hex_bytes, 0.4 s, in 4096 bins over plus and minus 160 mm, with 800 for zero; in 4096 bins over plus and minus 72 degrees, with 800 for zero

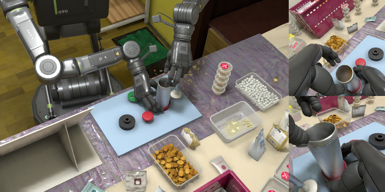R 127 1111 901, 70 69 -16, -22 0 -97, 55, tips 14 12 124, 23 82 125, 7 82 125, -10 43 56, -22 42 51. L 140 976 906, -24 97 -10, -13 7 99, 50, tips 15 -14 125, 24 -79 125, 6 -80 125, -10 -40 66, -22 -39 59. Base. Camera 1139, 4 77 64, 100 -6 0

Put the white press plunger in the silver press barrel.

8008008008008008009578008008008008008008008008008008008008008008006C38D873588697A73B78C800800800800800800800800800800800800800800800800800800
